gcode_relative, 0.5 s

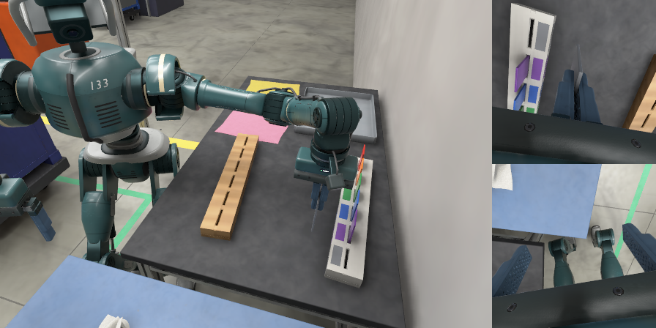R 475 -30 201, 0 0 -100, 0 -100 0, 110. L 428 559 191, 0 -1 -100, -38 -92 0, 3. Base. Camera 868 373 654, -78 6 -62, 8 100 0

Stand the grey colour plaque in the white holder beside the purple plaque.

T2 G91 G1 X31.7 Y74.3 Z-38.9 A-0.3 B0.1 C-2.2 S0.3
